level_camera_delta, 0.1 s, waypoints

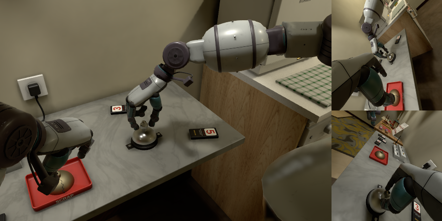R -62 562 710, 0 100 0, -95 0 -31, 17, tips 21 32 153, 23 84 155, 8 54 93. L -206 452 421, -24 95 21, -51 6 -86, 38, tips 22 -18 153, 22 -99 155, 8 -54 93. Camera 640, 1 58 81, 100 -2 0

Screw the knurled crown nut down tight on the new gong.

R499501500500478500499t499500500i500499500m501499499 L500500500500500500499t500500500i500499500m500500500
